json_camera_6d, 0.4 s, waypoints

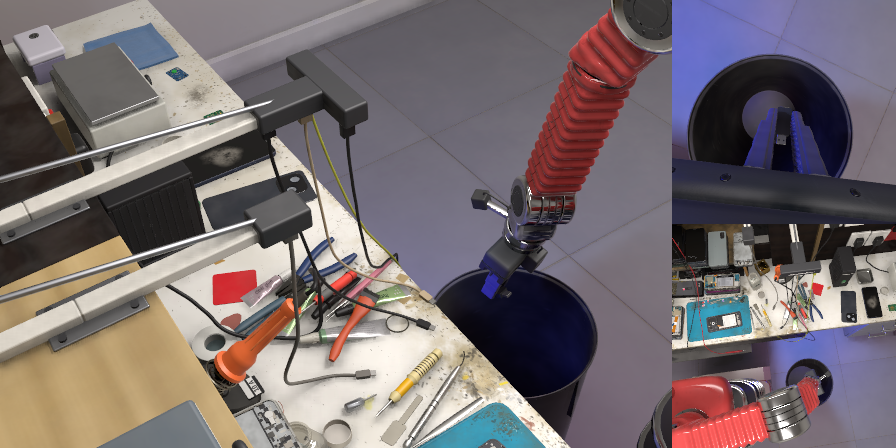R 274 106 1491, -10 51 85, 68 -59 43, 19. Camera 1632, -7 -72 -70
{"arm": {"position": [0.274, 0.106, 1.491], "rotation": [-0.723, -0.625, 0.294, 0.683, -0.587, 0.435], "gripper": 0.019}}

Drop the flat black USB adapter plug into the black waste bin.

{"arm": {"position": [0.274, 0.106, 1.491], "rotation": [-0.723, -0.625, 0.294, 0.683, -0.587, 0.435], "gripper": 0.050}}
